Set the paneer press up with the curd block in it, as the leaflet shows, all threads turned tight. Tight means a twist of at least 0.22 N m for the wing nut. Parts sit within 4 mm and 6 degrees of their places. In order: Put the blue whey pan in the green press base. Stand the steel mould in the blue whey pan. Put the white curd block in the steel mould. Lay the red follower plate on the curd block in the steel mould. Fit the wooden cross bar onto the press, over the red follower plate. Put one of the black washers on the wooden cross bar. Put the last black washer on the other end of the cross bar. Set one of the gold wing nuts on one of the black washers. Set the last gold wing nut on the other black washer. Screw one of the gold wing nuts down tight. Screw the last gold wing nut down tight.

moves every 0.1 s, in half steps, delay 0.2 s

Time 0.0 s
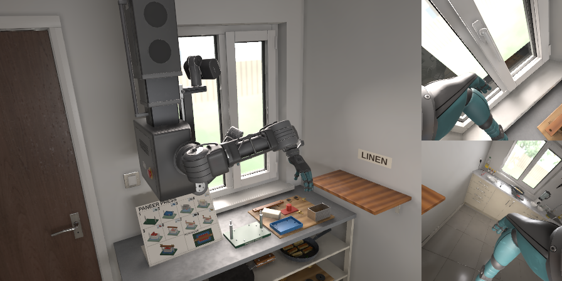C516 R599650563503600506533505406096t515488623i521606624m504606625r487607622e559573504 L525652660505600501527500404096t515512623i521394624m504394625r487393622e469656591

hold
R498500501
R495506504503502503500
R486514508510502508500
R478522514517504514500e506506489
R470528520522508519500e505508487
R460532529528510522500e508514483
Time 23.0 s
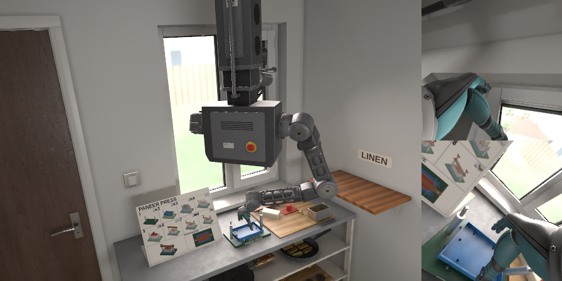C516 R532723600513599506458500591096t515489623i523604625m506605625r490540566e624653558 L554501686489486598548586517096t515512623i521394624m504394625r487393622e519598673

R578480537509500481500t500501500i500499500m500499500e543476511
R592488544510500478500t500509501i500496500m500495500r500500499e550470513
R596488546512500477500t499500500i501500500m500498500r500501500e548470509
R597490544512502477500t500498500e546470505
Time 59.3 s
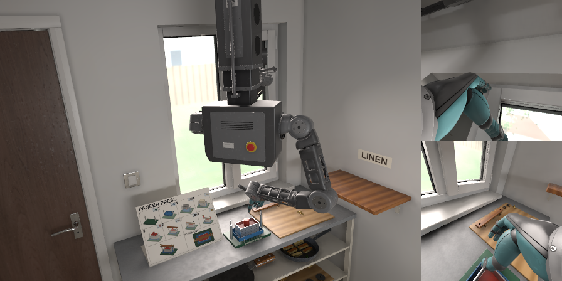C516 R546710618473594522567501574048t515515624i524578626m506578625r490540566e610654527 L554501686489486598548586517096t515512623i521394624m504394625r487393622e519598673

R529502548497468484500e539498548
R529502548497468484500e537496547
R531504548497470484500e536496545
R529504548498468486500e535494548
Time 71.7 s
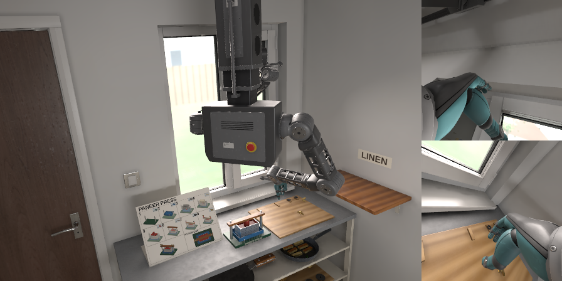C516 R595712655507600499553497584042t515518625i524575625m506575625r490540566e630650559 L559494677487485598552583520096t515512623i521394624m504394625r487393622e522582674

R512504512
hold
hold
hold
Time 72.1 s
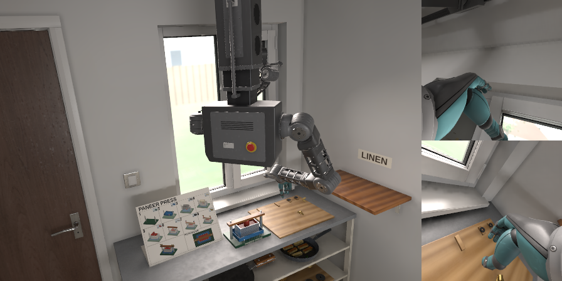C516 R602715662506600499562497578042t515518625i524575625m506575625r490540566e628650563 L559494677487485598552583520096t515512623i521394624m504394625r487393622e522582674

R500502500
R500510500e501510497 L500510500e500510500
R500524500e501526497 L500526500e500526500
R499536498e501536497 L500536500e500536500
R499534498e502534499 L500534500e500534500
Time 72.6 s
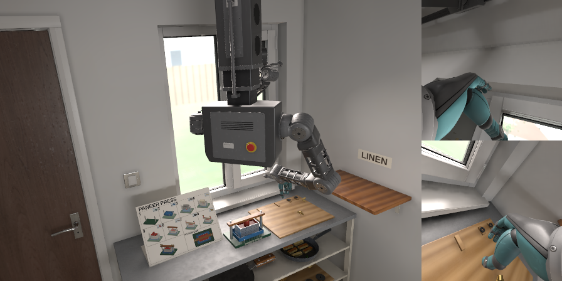C516 R602715662506600499562496578042t515518625i524575625m506575625r490540566e628651563 L559494677487485598552583520096t515512623i521394624m504394625r487393622e522583674

R500522500e502522499 L500520500e500522500
hold
hold
hold
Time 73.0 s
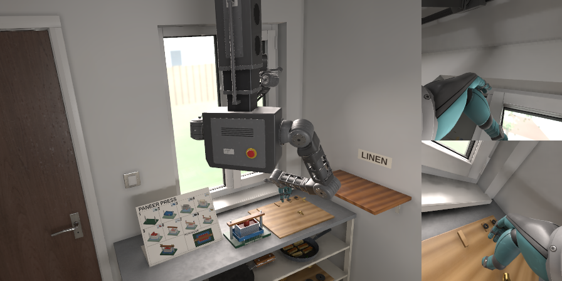C516 R602722661506600499562496578042t515518625i524575625m506575625r490540566e628658563 L559502677487485598552583520096t515512623i521394624m504394625r487393622e522590674

R500500500
hold
Rt500499500i500502500
Rt499493501i498509502m499491497
Rt499482501i495520501m499476480
Rt500475499i493523499m500470459
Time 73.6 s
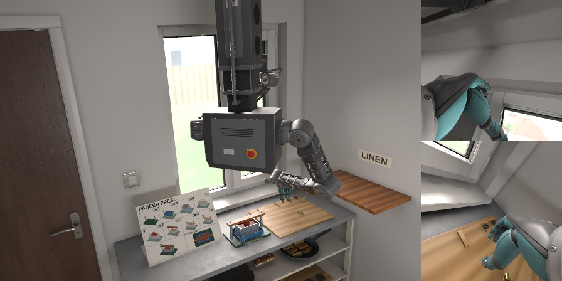C516 R602722661506600499562496578042t515518625i524576625m506575625r490540566e628658563 L559502677487485598552583520096t515512623i521394624m504394625r487393622e522590674

Rt501477497i494520496m501479459
Ri496511497m501493475
Rm501500488
Rt500498500m500500495
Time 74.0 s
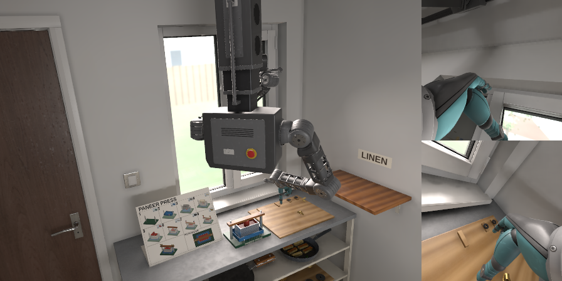C516 R602722661506600499562496578067t515491624i516603624m506543582r490540566e628658563 L559502677487485598552583520096t515512623i521394624m504394625r487393622e522590674

Rm500500497
R503500501500502500500t500511502i500490502
R515504513501508502500t500517500i500482498m500500499
R530506528501514502500t500515499i500484497
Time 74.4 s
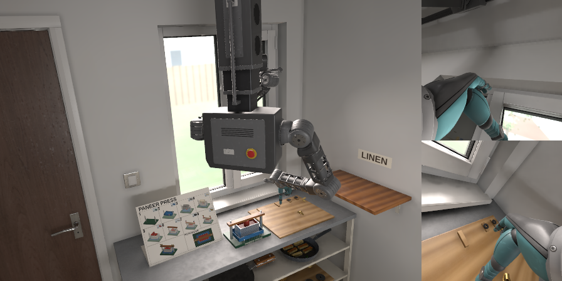C516 R602722661506600499562496578071t515488623i515605624m506543575r490540566e628658563 L559502677487485598552583520096t515512623i521394624m504394625r487393622e522590674

R549508544501520502500t500510494i500487488
R562510555502526504500t500511487i501488485
R570514562502532505500t500510485i501490488
R574514565502532504500t501511488i501497494
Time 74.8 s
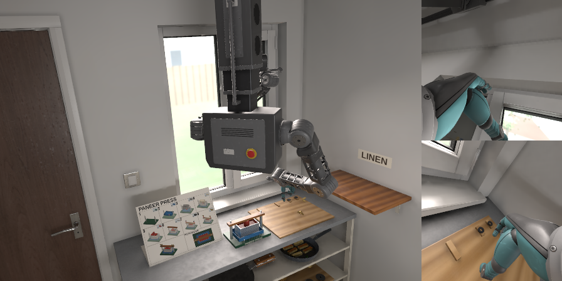C516 R608723667505600499570497572044t516506622i515585620m506543574r490540566e626658567 L559502677487485598552583520096t515512623i521394624m504394625r487393622e522590674

R570512562502532504500t500504494i500498498e483482569
R565510556502530504500t500503498i500498500
R551508545503522501500t500502499i500498499
R536508530503516501500t500507498i501494498m500500498r500500498
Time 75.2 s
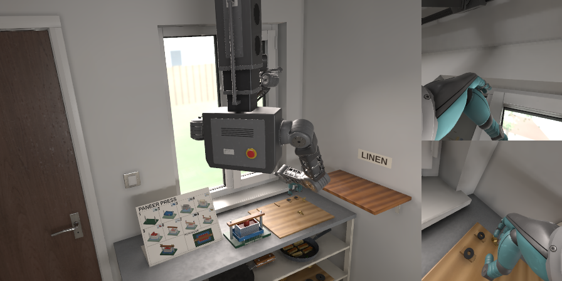C516 R625727682501600500586500551026t516518607i516576607m506543574r490540566e622656580 L559502677487485598552583520096t515512623i521394624m504394625r487393622e522590674

R518504516t500502500i500497500m500500499r501500500
R507500506t501505499i501494499m500500498r500500498
Rt500498501i499503501m500500501r500500501
hold
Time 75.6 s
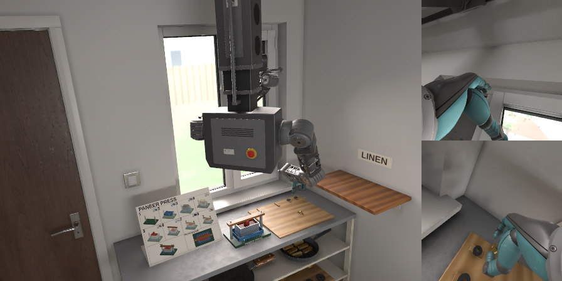C516 R631728688500600501591500542020t516523605i517571606m506543573r490540565e619652589 L559502677487485598552583520096t515512623i521394624m504394625r487393622e522590674

R498504501t500497501i499504501
R496520506r500500501
R492536510
R490542511
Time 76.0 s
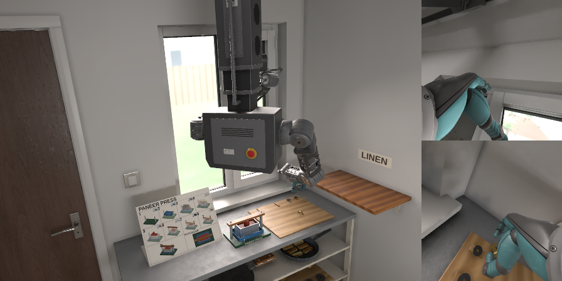C516 R631729688500600501591500542022t516521606i516573607m506543574r490540566e619652589 L559502677487485598552583520096t515512623i521394624m504394625r487393622e522590674

R492538510
R496530506
R499520503
R500512500
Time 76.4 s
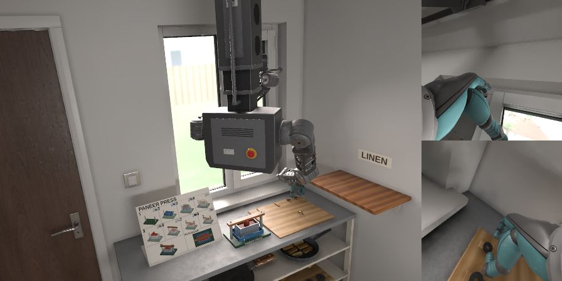C516 R629737690500600501591500542023t517521607i516573607m506543574r490540566e614651595 L559502677487485598552583520096t515512623i521394624m504394625r487393622e522590674

R500510500
hold
hold
hold
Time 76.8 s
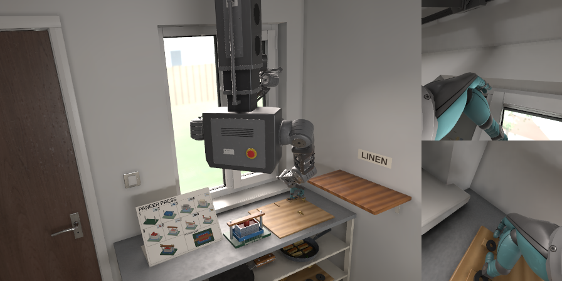C516 R629740690500600501591500542023t517521606i516573607m506543574r490540566e611650597 L559502677487485598552583520096t515512623i521394624m504394625r487393622e522590674

Rt500499500
Rt501506500i501494500
Rt501512500i501488500
Ri502488500
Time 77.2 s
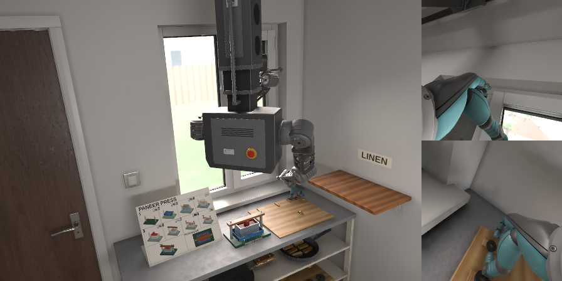C516 R630740690500600501591500542023t517521606i516573607m506543574r490540566e611650597 L559502677487485598552583520096t515512623i521394624m504394625r487393622e522590674

Ri501489500
Rt500498500i500500499
Rt499496498i500498498m500500498r500500498
Rt500497498m500500497r500500497
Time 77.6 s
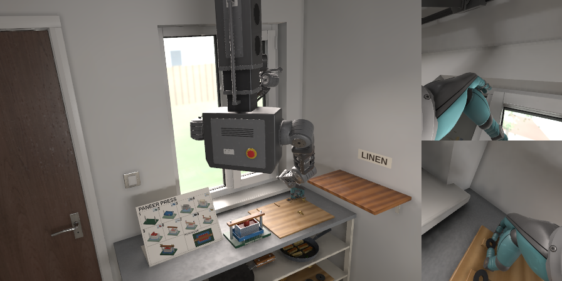C516 R629740690500600501591500542008t517530607i518562609m506543574r490540566e611650597 L559502677487485598552583520096t515512623i521394624m504394625r487393622e522590674

Rt501502498i501495499m500500497
Rm500500497r500500497
Rt500503500m500500497r500500497
Rt500503499m500500497
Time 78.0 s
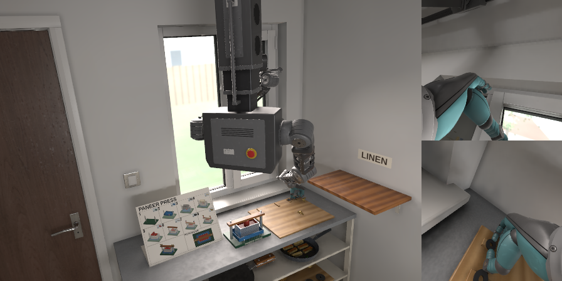C516 R629740690500600501591500542011t517527606i518561607m506543571r490540564e611650597 L559502677487485598552583520096t515512623i521394624m504394625r487393622e522590674

R500494500i500496499m500500497r500500497
R500488500t500503499m500500497
R500484500i501495498r500501498
R498482501
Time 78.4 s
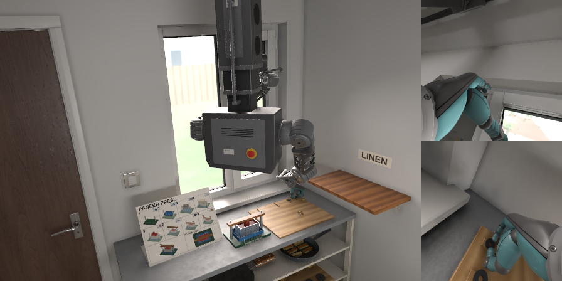C516 R629739690500600501591500542008t518530606i518561608m506544567r490540560e612650597 L559502677487485598552583520096t515512623i521394624m504394625r487393622e522590674

R499478503m500501499r500501499
R501476502
R502484499t499501499i500496499r500501499
Rt499500499i500497499m500500501r500501500
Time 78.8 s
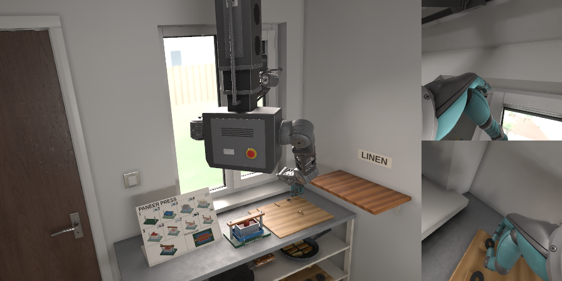C516 R629735690500600501591500542007t518530606i518561608m506544565r490541558e614651595 L559502677487485598552583520096t515512623i521394624m504394625r487393622e522590674

Rm500500502r500500501
Rt500500499r500499502
R498496501m500500502
R493480494500498500500
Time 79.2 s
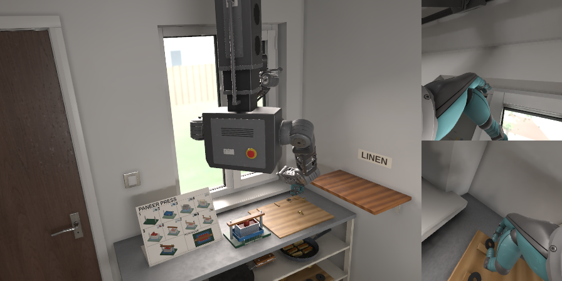C516 R629733690500600501591500542008t517529606i518560608m506544566r490542558e615651594 L559502677487485598552583520096t515512623i521394624m504394625r487393622e522590674

R486466484500492500500e528512465
R471466465503480497500e538520439
R452476447505470496500e540524420
R440482435505466496500
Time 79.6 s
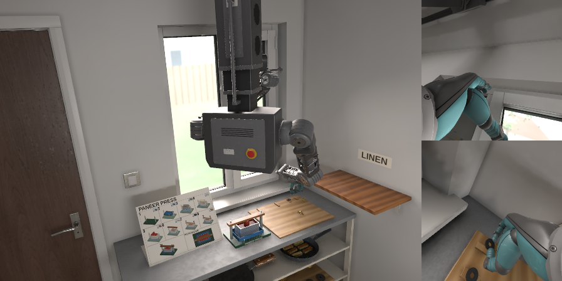C516 R627728688500600501589499546008t518529606i518560608m506544568r490541559e617653590 L559502677487485598552583520096t515512623i521394624m504394625r487393622e522590674

R441484433505464496500r500500501
R441482434505464496500t500502499i500496498
R440484435505464498500m500500499r500501499
R441484437505464498500i501496498m500500498e535492436
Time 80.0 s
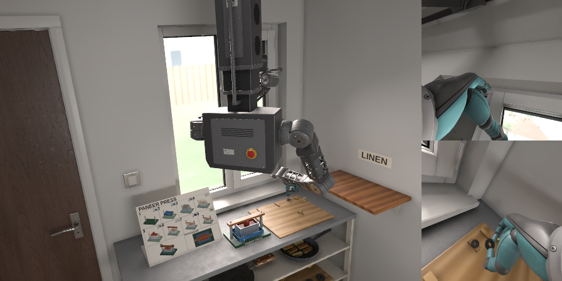C516 R615724675503600506574494567008t518529606i518560608m506544568r490541560e625657573 L559502677487485598552583520096t515512623i521394624m504394625r487393622e522590674

R441484434505464496500t500502499r500501498
R442484436505464496500m500500498
R440484435505462498500r500500499
R441484434505462498500
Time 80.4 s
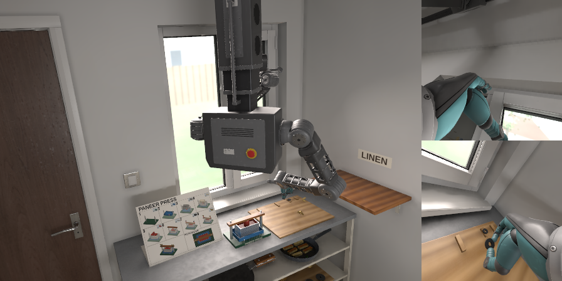C516 R603720661505599511553488584008t518529607i518560607m506544566r490542558e632656558 L559502677487485598552583520096t515512623i521394624m504394625r487393622e522590674

R442484436505464496500i500496499e527480459
R442482436505464496500t500501499i500497499e526480466
R442482436505464496500t500500499m500500501r500500501e524480465
R441484434505464498500m500500502e520482467
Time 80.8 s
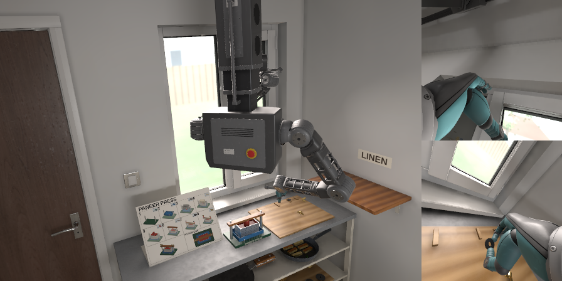C516 R591717648504599515531484594008t518530607i518560607m506544565r490542558e638653547 L559502677487485598552583520096t515512623i521394624m504394625r487393622e522590674

R442484436505464498500r500499502e519482469
R442484436505464496500m500500502e516482473
R442482436505464496500e515482475
R442482436505464498500e513482476
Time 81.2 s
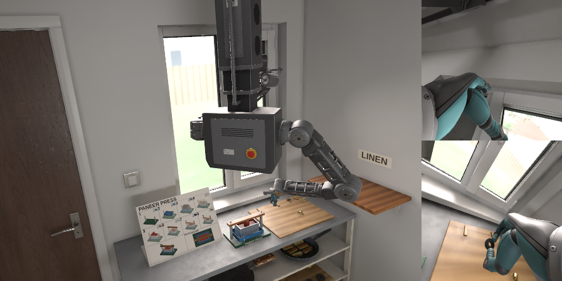C516 R577713633502598521501479598008t518529606i518560608m506544566r490542559e642649540 L559502677487485598552583520096t515512623i521394624m504394625r487393622e522590674

R442484436505464498500e512484479
R445484437505466496500e510486482
R449488442505468496500e507490486
R460500457504474498500e502496490
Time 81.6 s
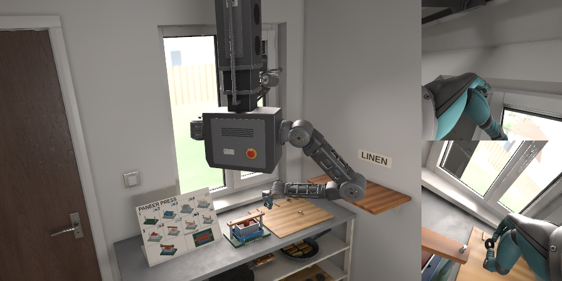C516 R564709619499597525474475593008t518529606i518560608m506544567r490541560e645645535 L559502677487485598552583520096t515512623i521394624m504394625r487393622e522590674

R474514472502484499500e498500496
R487512486502492499500
hold
hold
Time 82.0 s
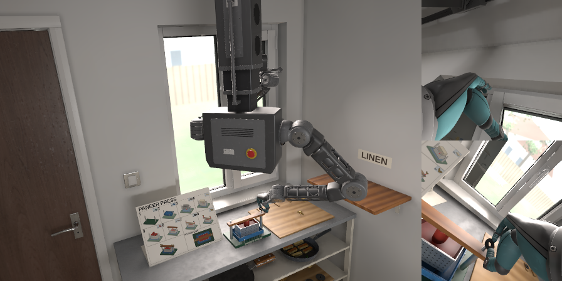C516 R557710611497596527459474587008t518529606i518560608m506544567r490541560e646644533 L559502677487485598552583520096t515512623i521394624m504394625r487393622e522590674

hold
hold
hold
R501500502
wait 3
R503502501
R504506500499500498500
R503508501
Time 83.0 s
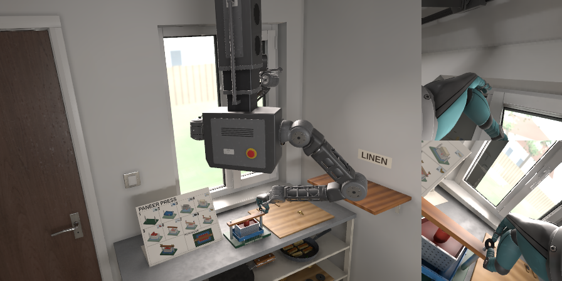C516 R557710611497596528458473587008t518529606i518560608m506544567r490541560e646644533 L559502677487485598552583520096t515512623i521394624m504394625r487393622e522590674

R500506500
R500506500
R500506500
R499504503
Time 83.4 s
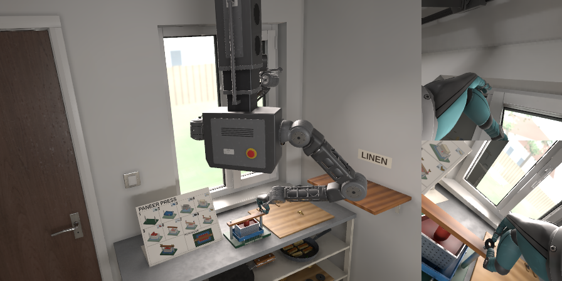C516 R557711611498596527458474587008t518529606i518560608m506544567r490541560e645644533 L559502677487485598552583520096t515512623i521394624m504394625r487393622e522590674

R499504503
R499502503499500498500
R497502503497500497500
R495502504489500496500
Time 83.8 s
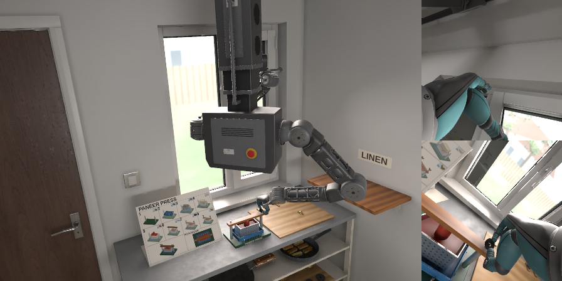C516 R557712611498596527458474587008t518529606i518560608m506544567r490541560e645644533 L559502677487485598552583520096t515512623i521394624m504394625r487393622e522590674

R498502505481502491500
R498502505475500489500
R497504503472500486500
R498504501471500485500
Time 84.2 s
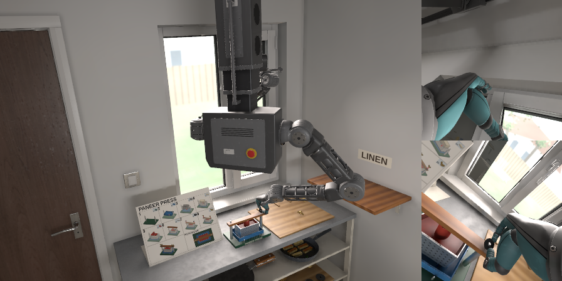C516 R557713612500598522458480588008t518529607i518559607m506544567r490541560e644646537 L559502677487485598552583520096t515512623i521394624m504394625r487393622e522590674

R497506499472500486500t500503499i500498500
R499506498483500492500t501503499
R499504498t501504499i501497499m500500499r500501499
R499504498t501503498i501496498m500500498
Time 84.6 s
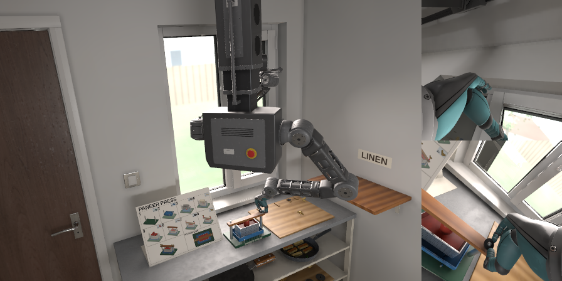C516 R557714612511599499457506590007t518529606i518559607m506544567r490541560e642650546 L559502677487485598552583520096t515512623i521394624m504394625r487393622e522590674

R499506498r500501498
Rm500500498
hold
hold
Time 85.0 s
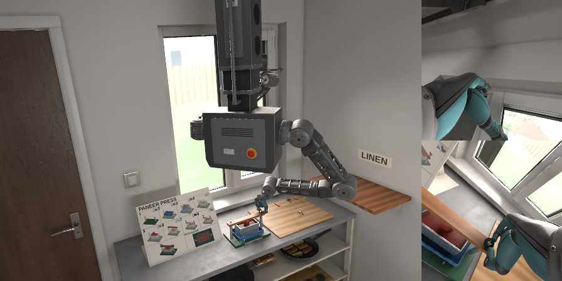C516 R558714611513599497457508590006t518531607i518559607m506544566r490542559e641650546 L559502677487485598552583520096t515512623i521394624m504394625r487393622e522590674

Rt500501499i500498499
Rt499500500i500499500m500500501
Rt500498500i500502500
Rt500495501i500504500
Rt500490501i499512500m500500502r500499502
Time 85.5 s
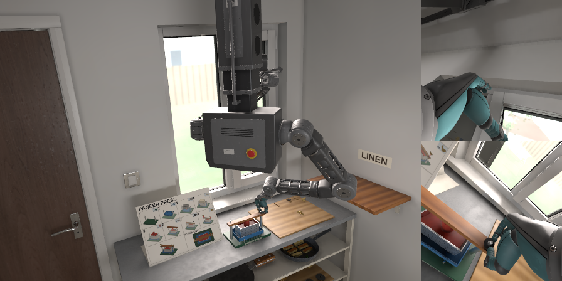C516 R558715611512599497457508590006t518531607i518560608m506544565r490542558e641650546 L559502677487485598552583520096t515512623i521394624m504394625r487393622e522590674

Rt499492501i498513500m500499505r500499505
Rt499497499i498511500m500500506r500498506
Ri499503500m500500506r500499505
Ri500498500r500499503
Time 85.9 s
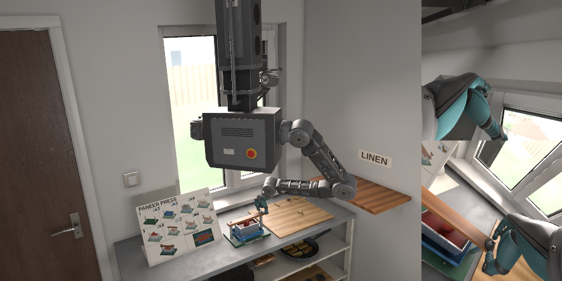C516 R557715611512599497457508590020t517522608i517570608m506544568r490541560e641650546 L559502677487485598552583520096t515512623i521394624m504394625r487393622e522590674

Rr500500502
Rm500500501
hold
hold
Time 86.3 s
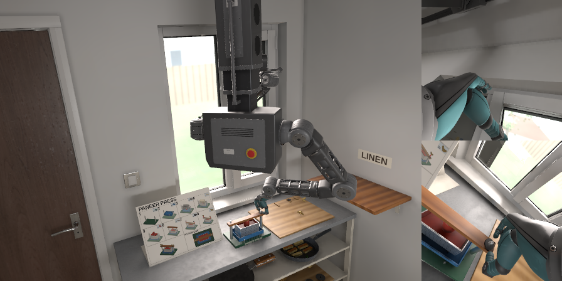C516 R557715611512599497457508590021t517522607i517572608m506544573r490540565e641650546 L559502677487485598552583520096t515512623i521394624m504394625r487393622e522590674

R501478502500498500500 L512500492496504502500e505486498
R507458506498496501500 L523498483493508503500e509468496
R530452523498488501500e511486506 L528496479490508502500e508458494
R551458540499478503500e555450530 L525498482492508501500e506460495
R568480553499470503500 L516500491e505476496
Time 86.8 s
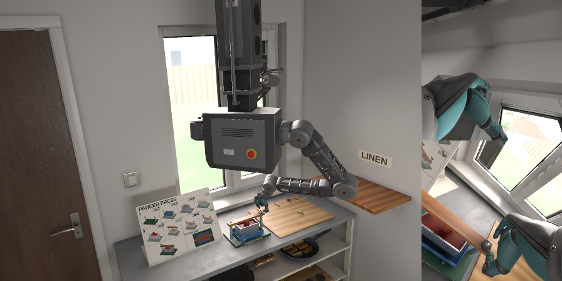C516 R558710611512599497456508589020t517522607i517572608m506544574r490540566e643649547 L561502675490487599551584516096t515512623i521394624m504394625r487393622e523587674

R582498564499466503500 L505498498498502501500
R582510564498464505500
R584510563498464505500
R582510564498466505500
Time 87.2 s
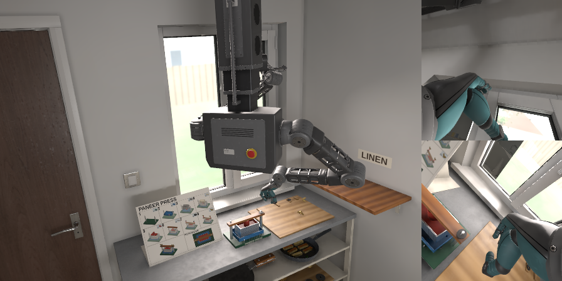C516 R571706622512599498438508578020t517522607i517572608m506544574r490540566e655638554 L565502673494491599551585511096t515512623i521394624m504394625r487393622e524581673

R572510557498468505500
R556508545498474505500
R541504532499482503500
R520502515500490500500
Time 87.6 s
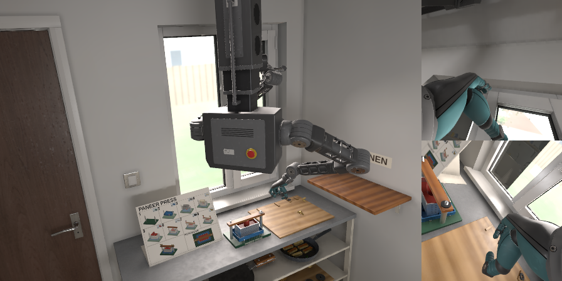C516 R588708636508600500420507560020t517522607i517572608m506544574r490540566e662625561 L565502673494491599551585511096t515512623i521394624m504394625r487393622e524581673

R506502504
hold
hold
hold
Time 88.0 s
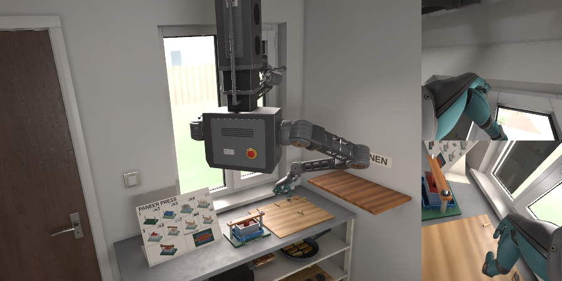C516 R594708640507600500415506552020t517522607i517572608m506544574r490540566e663623565 L565502673494491599551585511096t515512623i521394624m504394625r487393622e524581673

hold
R499500498
hold
R499500498
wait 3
B500500504
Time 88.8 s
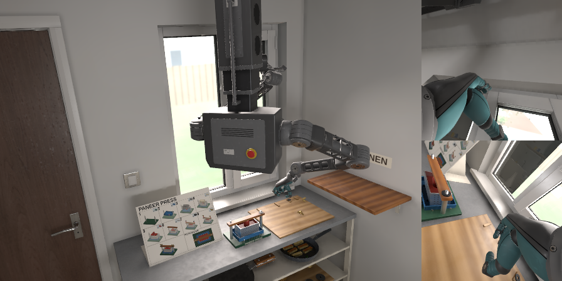C516 R594708640507600500415506552020t517522607i517572608m506544574r490540566e663623564 L565502673494491599551585511096t515512623i521394624m504394625r487393622e524581673

B503498516
B507494533
B510491549
B512489560
B512488566
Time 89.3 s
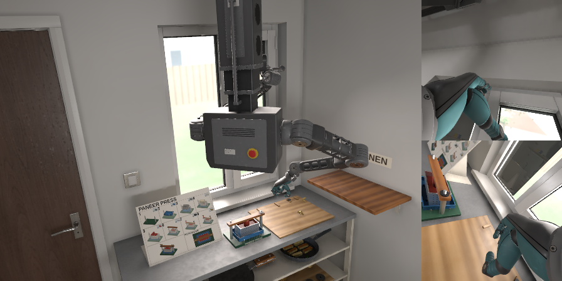C516 R591709643507600501413506548020t517522607i517572608m506544574r490540566e665623571 L561502675489491599550585513096t515512623i521394624m504394625r487393622e520581674

B512487567
B510487562
B508489552
B506492537
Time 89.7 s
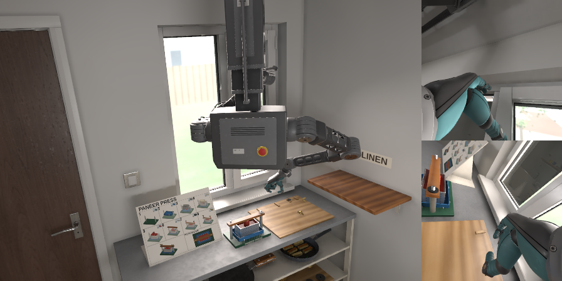C516 R583708656507600502405506531020t517522607i517572608m506544574r490540566e669623599 L548502681471491595547585522096t515512623i521394624m504394625r487393622e507581672

B503496520
hold
hold
hold
